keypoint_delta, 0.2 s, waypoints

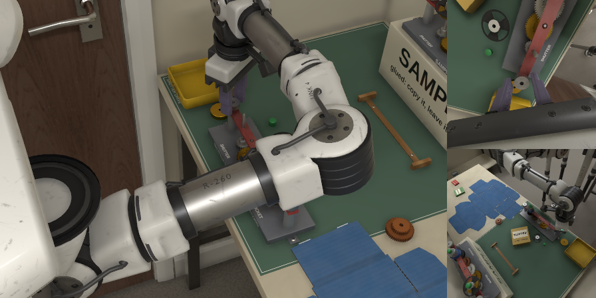R 27 826 881, 1 100 -1, -56 0 -83, 34. Base. Camera 908, 1 74 68, 100 -1 0

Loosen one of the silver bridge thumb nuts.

R500500501511500488489500509
